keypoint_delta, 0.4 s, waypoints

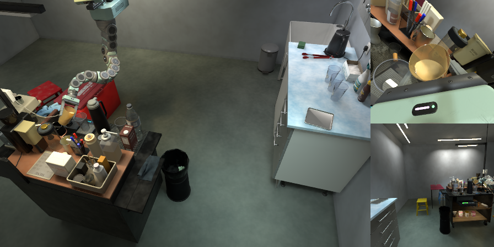R -928 1222 1290, -11 45 -88, -65 -71 -28, 79. Base. Camera 2230, -4 72 69, 100 5 0

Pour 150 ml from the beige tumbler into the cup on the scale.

R505506501476487490502488501 B500500500
